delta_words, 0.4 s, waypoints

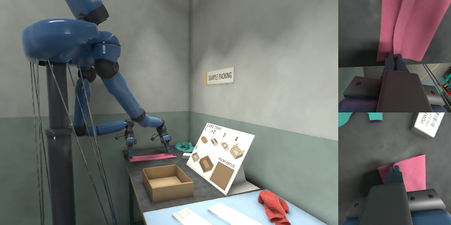R -1 436 1464, 32 93 -16, 29 -26 -92, 3. L -273 436 1378, 8 96 -25, 28 -26 -92, 9. Base. Camera 462, 0 10 100, 100 1 0

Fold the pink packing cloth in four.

R left 1 up 6 away 4 tipaway 0 open 21 L left 1 up 6 away 4 tipaway 0 open 15 B500500500
